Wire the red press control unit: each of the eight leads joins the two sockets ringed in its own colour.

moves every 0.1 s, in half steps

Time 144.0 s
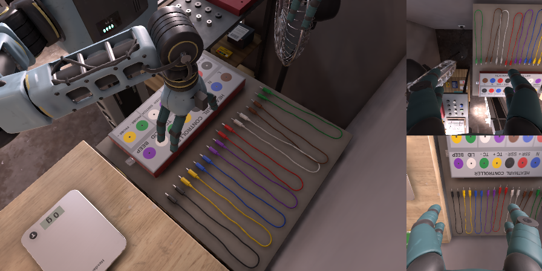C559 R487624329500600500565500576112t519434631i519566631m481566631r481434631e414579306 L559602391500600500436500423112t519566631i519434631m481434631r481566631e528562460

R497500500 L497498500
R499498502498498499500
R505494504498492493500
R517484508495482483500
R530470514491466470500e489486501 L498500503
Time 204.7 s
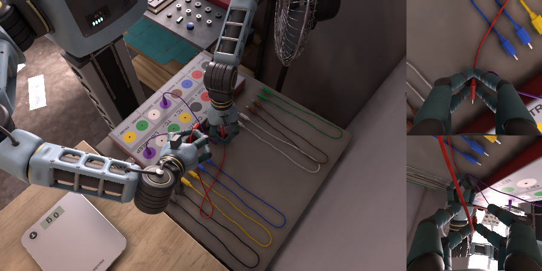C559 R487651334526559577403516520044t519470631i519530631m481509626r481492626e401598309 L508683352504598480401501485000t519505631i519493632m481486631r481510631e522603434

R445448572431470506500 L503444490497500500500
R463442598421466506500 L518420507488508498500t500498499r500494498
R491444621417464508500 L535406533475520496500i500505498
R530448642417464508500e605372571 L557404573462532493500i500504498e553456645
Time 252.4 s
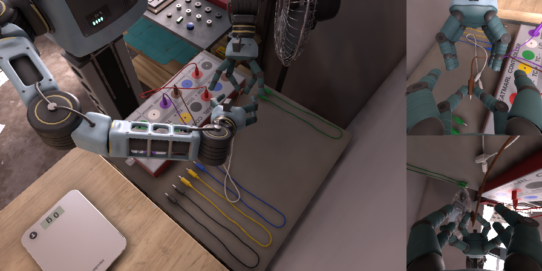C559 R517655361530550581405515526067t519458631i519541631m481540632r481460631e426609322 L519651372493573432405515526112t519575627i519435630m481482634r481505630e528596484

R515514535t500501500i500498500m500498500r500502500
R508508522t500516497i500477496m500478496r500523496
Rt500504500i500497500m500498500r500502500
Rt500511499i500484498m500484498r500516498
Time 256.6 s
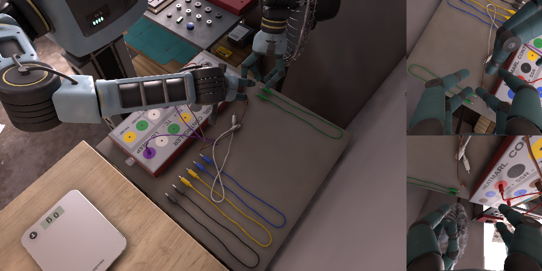C559 R511648371523576561404506529083t519450631i519550631m481549631r481431626e425589321 L535647374492592461402500521049t518549632i519484630m481489630r481511630e530590472

R497494500t500499500r500507502
Rr500518506 Lt500484498i500515493m500513493
Rr500519506 Lt500498500i500488504m500489503r500511503
Rr500516504 Lt500492499i500499502m500504499r500496499
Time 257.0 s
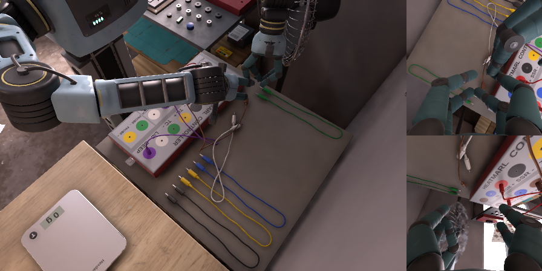C559 R511647371524576561404507529085t519450631i519550631m481550631r481438629e424589321 L535647374493592461402501521025t518535631i519494627m481491628r481509628e530590472

Rr500517503 Lt500477494i500518490m500523487r500477487
Rr500518503 Lt500491499i500505499m500507498r500493498
Rr500520503 Lt500482495i500516490m500520488r500480488
Rr500523503 Lt501495502i500478509m500487504r500512504
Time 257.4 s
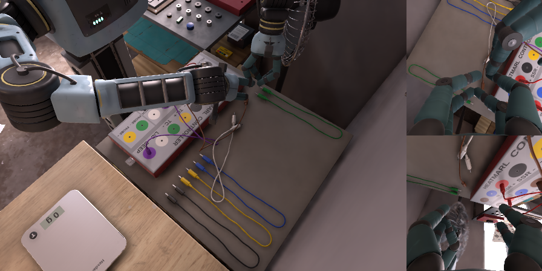C559 R511647371524575561405507529085t519450631i519550631m481550631r481438629e424589321 L534648375493592461402501521003t518525629i519506622m481495628r481506628e530590472

Rr500525503 L501496498t501492501i500481508m500489503r500511503
Rr500527503 Lt501488497i500498501m500509494r500491494
Rr500528503 Lt500497499i500489503m500493501r500507501
Rr500529503 Lt500494500
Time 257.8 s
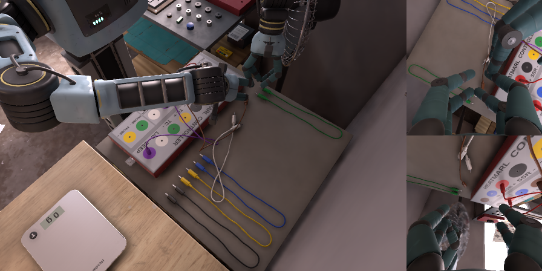C559 R511647370525575561405507530085t519450631i519550631m481550631r481442629e424589320 L534648375493592461402501522015t518525631i519494628m481493627r481507628e530590472

Rr500529502 Lt500496500
Rr500528501 Lt501489500m500495502r500505502
Rr500528501 Lt501486496i500515494m500516494r500484494
Lt501472489i500536479m500535480r500465480
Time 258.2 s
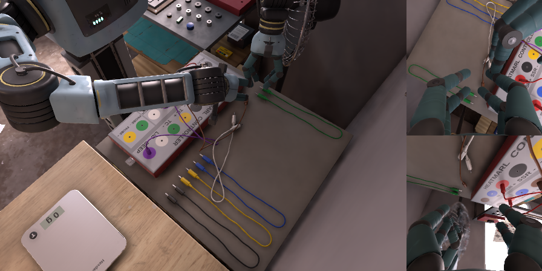C559 R511647370525575561405507530085t519450631i519550631m481550631r481447631e424589320 L534648375493592461402501522025t517527632i519486630m481486630r481514630e530590472

Rr500527500 Lt501464481i500544465m500543466r500457466
Rr500528500 Lt501500500i500487505m500489504r500511504
R494500501r500505500 L499498502t501506503i500480509m500491503r500509503
R487496487r500485500 L500504510t500507503i500478509m500488503r500512503
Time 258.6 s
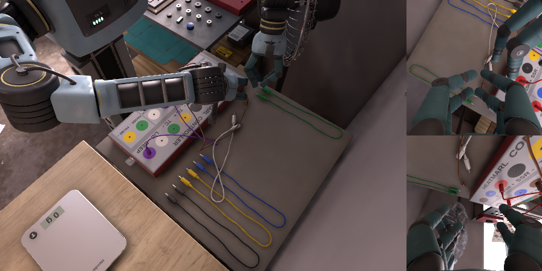C559 R510648371524576561404507529085t519450631i519550631m481550631r481470631e424589320 L535647374493592461402501521005t519518629i519497626m481491628r481509628e530590472

R478490473r500480500 L499512520503498500500t500504502i500482505m500488503r500512503
R467486458 L496524527508494499500i500487503m500489502r500511502
R473486445507498495500r500492499 L486544530521488499500
R499492428524494486500 L470576522540476498500m500496501
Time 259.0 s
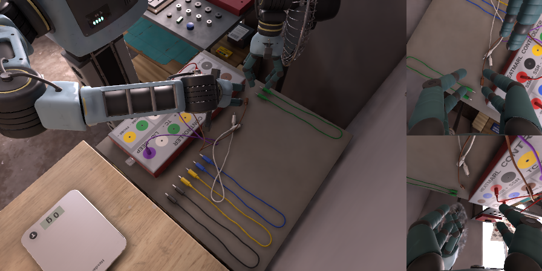C559 R506645364524574562404507528085t519450631i519550631m481550631r481451631e420588317 L534652379495594467401500517027t518522631i519479631m481478631r481522631e530590473

R527500419539490477500 L462604513549470496500m500499500r500501500
R547506422547488473500 L466616504542474495500
R547508441543490475500 L479610501528484497500m500501500e498524432
R532506469528494484500 L488592503
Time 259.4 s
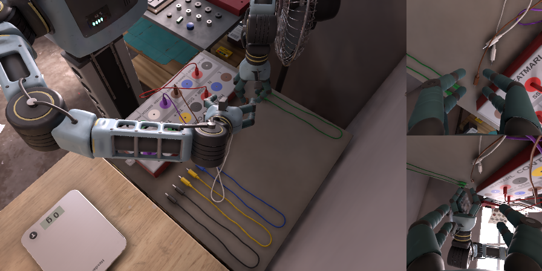C559 R513646353528556578404513525085t519450631i519550631m481550631r481450631e422602318 L530669380499599488400499504028t519522631i519478631m481477631r481523631e530593461

L493566505
L493536505
hold
L497504500
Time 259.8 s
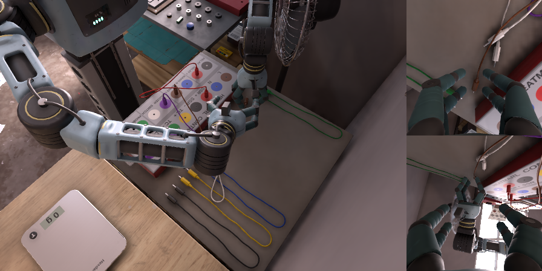C559 R515646352528550582404515524085t519450631i519550631m481550631r481450631e425605320 L529678380499599489400499503028t519522631i519478631m481478631r481523631e530596458

hold
hold
hold
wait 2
R496498502 L499496502
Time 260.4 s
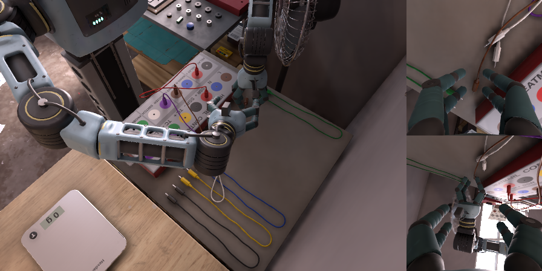C559 R515646352529550582404515524085t519450631i519550631m481550631r481450631e425605320 L529678380499599489400499503028t518522631i519478631m481478631r481523631e530596458

hold
R498498503
L499498502
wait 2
Lt500496500i500504500m500504500r500497500
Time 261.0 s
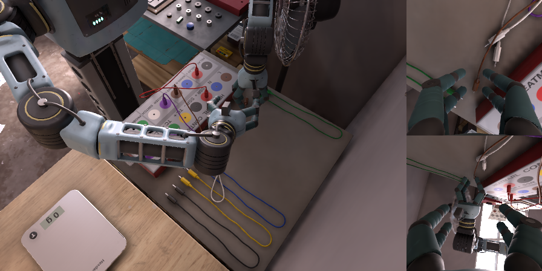C559 R515646352529550582404515525085t519450631i519550631m481550631r481450631e424605320 L529678380499599489400499503028t518522631i519478631m481478631r481523631e530596458

Lt500495500i500505500m500505500r500495500
Lm500504500
Lt500497499i500504499m500504499r500496499
L499500502t500499500i500501500m500501500r500498500
L496510502500502500500
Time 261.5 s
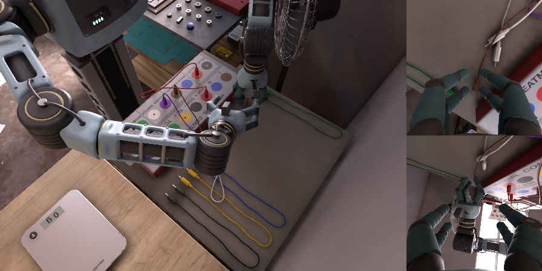C559 R515646352529550582404515524085t519450631i519550631m481550631r481450631e424605320 L529678380499599489400499503018t518517631i519483631m481483631r481518631e530596458

L493524502501504498500
L490532502
L493530502
L494520501
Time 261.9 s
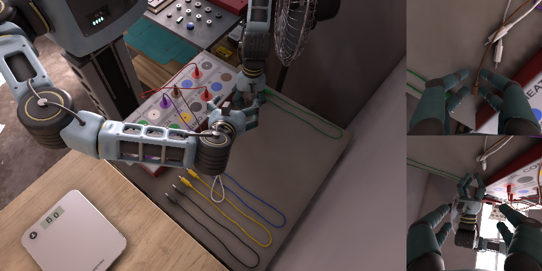C559 R515646352529550582404515525085t519450631i519550631m481550631r481450631e424605320 L529681381499599490400500504018t518517631i519483631m481483631r481517631e530598457

L497510500
R496498502
L499500502
hold
hold
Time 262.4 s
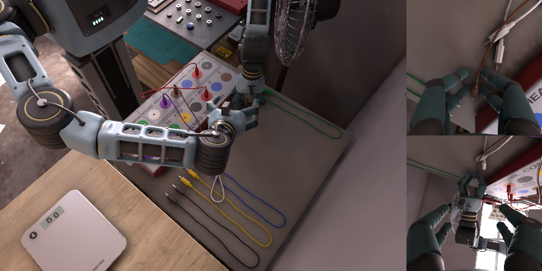C559 R515646352529550582404515525085t519450631i519550631m481550631r481450631e424605320 L528684380499599490400500504018t518517631i519483631m481483631r481517631e530598457

Lt500498500i500501500m500501500r500499500
L499502502t500495500i500505500m500505500r500495500
L499504502t500495500
Lt500495500i500505500m500505500r500495500
Lt500495500i500505500m500505500r500495500
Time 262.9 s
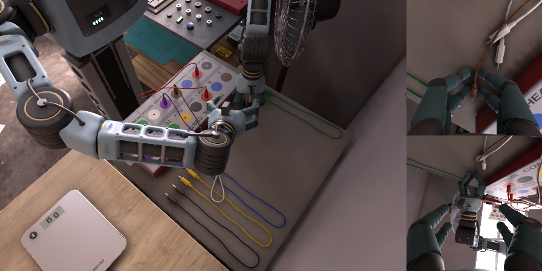C559 R515646352529550582404515524085t519450631i519550631m481550631r481450631e424605320 L529684381500599490400500504008t518512631i519487631m481486631r481513631e530598457

Lt500495500i500505500m500501500r500501500
L497504500t500494500i500505500r500501500
Lt500494500i500505500
Lt500494500i500505500
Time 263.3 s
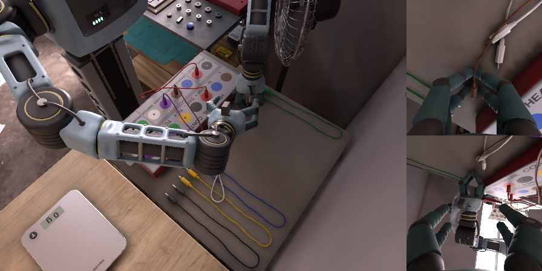C559 R515646352529550582404515524085t519450631i519550631m481550631r481450631e424605320 L529684381500600490400500504000t518506632i519492631m481486631r481513631e530598456

Lt500495500i500506500
Lt500495499i500507499
Li500505498m500502499r500498499
L496502502t500492496i500511495m500508497r500492497
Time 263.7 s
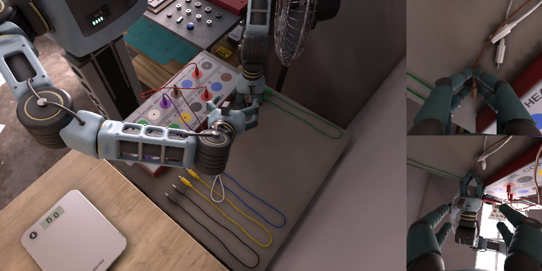C559 R515646352529550582404515524085t519450631i519550631m481550631r481450631e424605320 L529684381500600490400500504000t518504633i519492633m481486631r481513631e530598456

L496496502t500488494i500516492m500514495r500487495
L496486502t500486492i500520489m500518493r500483493
L499464502i500520489
L497440500496502499500
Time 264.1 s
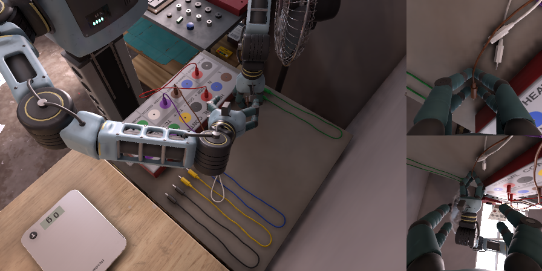C559 R515646352529550582404515525085t519450631i519550631m481550631r481450631e424605320 L528683381500600490400500504000t518503632i519492633m481488631r481511630e530598457

L491408495481508498500
L485388493463516496500
L479382488443526495500
R499500507 L476390486429532492500e493490617
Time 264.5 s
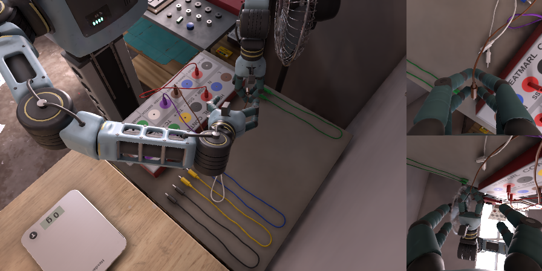C559 R515646352529550582404515524085t519450631i519550631m481550631r481450631e424605320 L527668379500597477400503509000t518503632i519493632m481488631r481511631e530593468

R507512523 L477408487431532493500e489504604
R517526542498502499500 L480428489441528494500e486508581
R522538559 L486456492460518496500
R524540563
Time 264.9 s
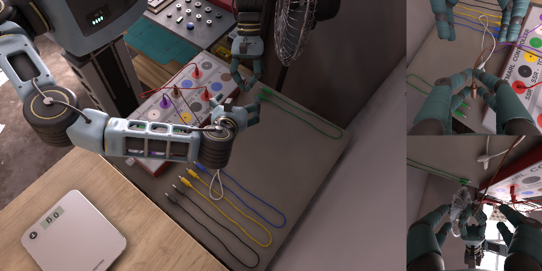C559 R517649357529550581404515525085t519450631i519550631m481550631r481450631e426606322 L524652376497582442404514524000t518503632i519493632m481488631r481511631e528593483

R515528545 L496492499
R506514525
hold
hold
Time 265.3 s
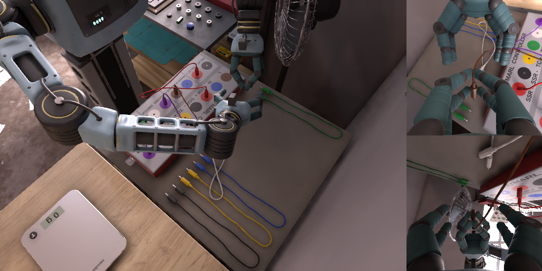C559 R520653363529550581404515525085t519450631i519550631m481550631r481450631e428608324 L524651376497579439404515525000t518503632i519493632m481488631r481511631e528594485

hold
R497498500
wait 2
R497498500 L497502498
hold
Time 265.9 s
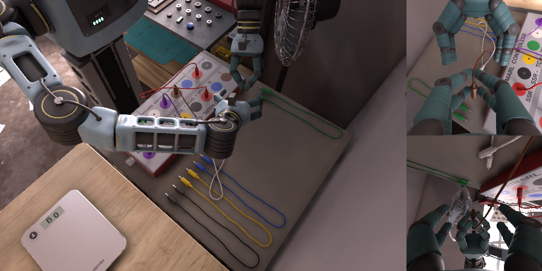C559 R520653363529550581404515525085t519450631i519550631m481550631r481450631e428608324 L524652376496579439404515525000t518503632i519493632m481488631r481511631e528594485

hold
hold
hold
R508504525t500511500i500489500m500489500r500511500
R517510547
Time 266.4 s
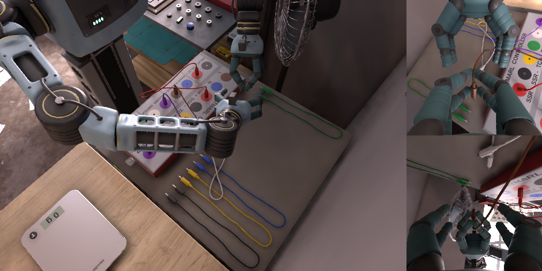C559 R520653365529550581404515525075t519455632i519546631m481546631r481454631e429608324 L523652376497579439404515525000t518503632i519493632m481488631r481511631e528594484

R519512556t500503500i500493501m500494501r500506501
R515510545t500515498i500474497m500475497r500526497
R507506529t500506500i500491500m500492500r500509500
Rt500520497i500473494m500473494r500527494
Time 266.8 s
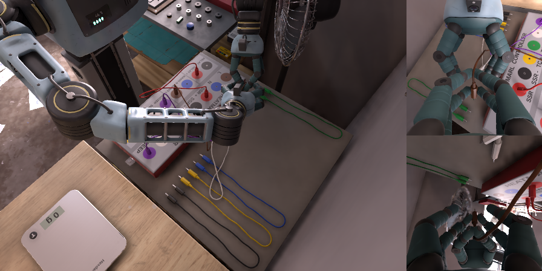C559 R523655372529550581404515525046t519467631i519528631m481529631r481471631e432610327 L524652376496579439404515525000t518503632i519493632m481488631r481511631e528594484

Rt500495500i500510500m500509500r500490500
Ri500513501
Rt500489501
hold
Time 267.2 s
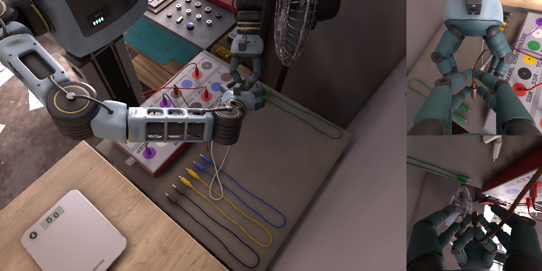C559 R523655372529550581404515525059t519462631i519537631m481537631r481463631e432610327 L524652376496579439404515525000t518503632i519493632m481488631r481511631e528594484

hold
Rt500509500i500492500m500491500r500509500
Rt500509500m500488502r500512502
Rm500480497r500520497
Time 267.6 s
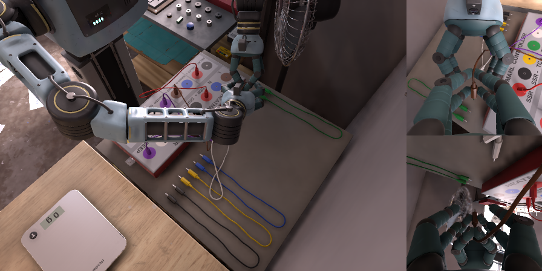C559 R523655372529550581404515525049t519468631i519533631m481532631r481468631e432610327 L524652376496579439404515525000t518503632i519493632m481488631r481511631e528594484

Rm500480496r500520496
Rm500480494r500520494
Rm500481493r500519493
Rm500482492r500518492
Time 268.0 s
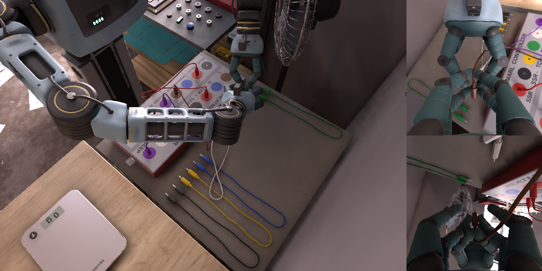C559 R523655372529550581404515525044t519470631i519530631m481513628r481486628e432610327 L523652376496579439404515525000t519503632i519493632m481488631r481511631e528594484

Rm500482491r500518491
Rm500482491r500518491
Rm500483491r500518491
Rm500483491
Rr500517491
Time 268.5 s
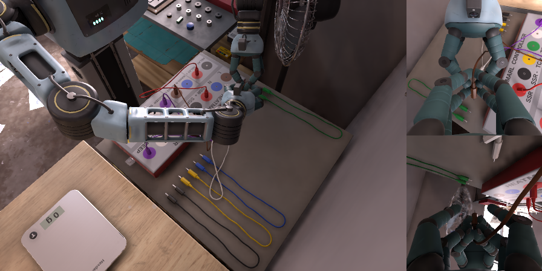C559 R523655372529550581404515525044t519470631i519530631m481510626r481488627e432610327 L523651376496579439404515525000t519503632i519493632m481488631r481511631e528594485

Rm500483490r500517491
hold
Rm500483490 L497494507t500489494i500517491m500515493r500486494
Rm500483490r500517490 L497482516t500499497i500506495m500507496r500494497
Rm500483490 L499462533t500510499i500494498m500499499r500503500
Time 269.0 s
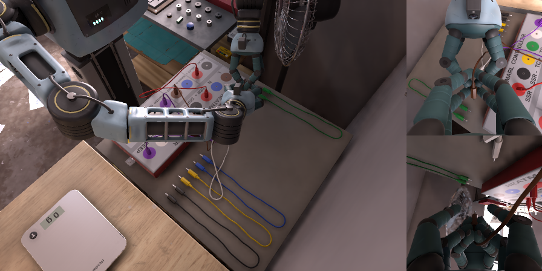C559 R523655373529550581404515525044t519470631i519530631m481509626r481490626e432610327 L523651376496579439404515525000t519503631i519493632m481487631r481511630e528593485

Rm500483490r500517490 L501442547t500514500i500490499m500496500r500506500
Rm500484489r500516489 L520436552510494500500i500489501r500506501
Rm500484489r500516489 L550444537523484503500i500493501m500497501
R493492512492500504500 L585470512541472510500
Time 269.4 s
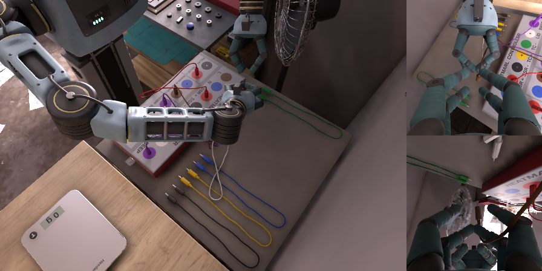C559 R523655372530551581404515525044t519470631i519530631m481505623r481494623e432610327 L527642384498582442404514523017t519517631i519484631m481484631r481517631e525592492

R484478533477504512500e502440491 L617502481556462514500i500499500m500499500
R473458563458508523500 L624524463558458513500r500499500
R460440591441512532500 L610530462554462510500r500499500
R451430612429514538500 L578524473539472506500
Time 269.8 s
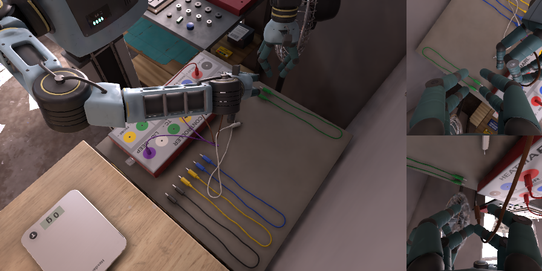C559 R520650380526568569404510526044t519470631i519530631m481505623r481495623e433595327 L546644380500595470400501504018t519517631i519483631m481483631r481517631e529587472

R448430622422516540500
R453460613424516537500 L517502498508492499500
R465510592438514530500
R476560562457510522500
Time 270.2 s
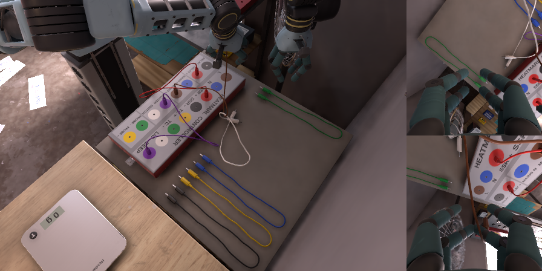C559 R513643397515592536405503531044t519470631i519530631m481505623r481495623e440569346 L552646379500598479400499497018t519517631i519483631m481483631r481517631e529587464

R486594530 L498500496
R494602508
R496594499e523558500
R496568502e516554493
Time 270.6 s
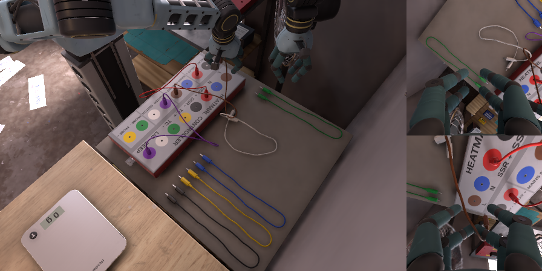C559 R511657402508597523406500534044t519470631i519530631m481505623r481495623e446574354 L552646379500598479400500497018t519517631i519483631m481483631r481517631e529587464

R495538503e509536492 Le500494497
R496514502e504518495
Re501506498
hold
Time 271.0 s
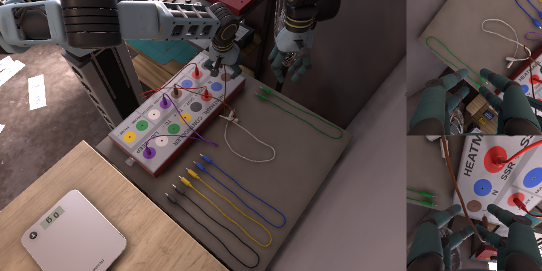C559 R511664402509597523406500534044t519470631i519530631m481505623r481495623e447578353 L552646379501598479400500497018t519517631i519483631m481483631r481517631e529586464

hold
hold
hold
R497502500497500500500
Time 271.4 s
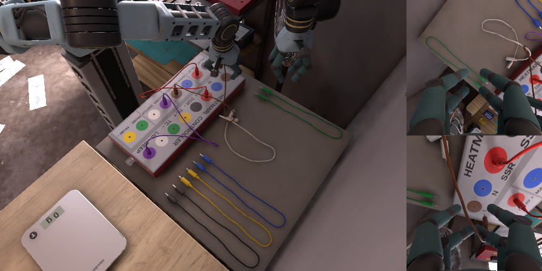C559 R511664402509597523406500534044t519470631i519530631m481505623r481495623e447578353 L552646379501598479400500497018t519517631i519483631m481483631r481517631e529586464

R498506496493500502500e505514504
R497510488490500502500e506516502
R496510479490500502500e504518495
R494514469490500502500e502516491
